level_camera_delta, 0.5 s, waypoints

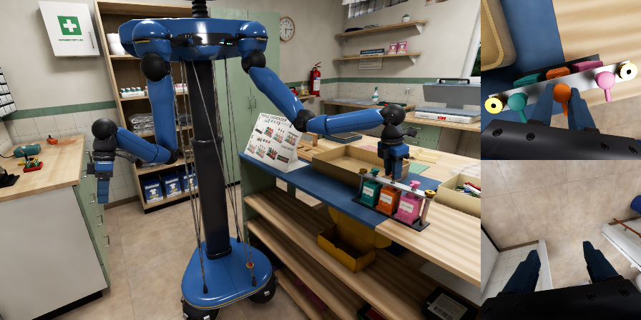R -481 374 685, -13 95 -29, 55 -18 -82, 69. L 541 392 786, 21 98 2, 13 0 -99, 26. Base. Camera 555, -2 36 93, 100 5 0

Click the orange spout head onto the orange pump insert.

R500500500 L500518500499500499474 B500500500
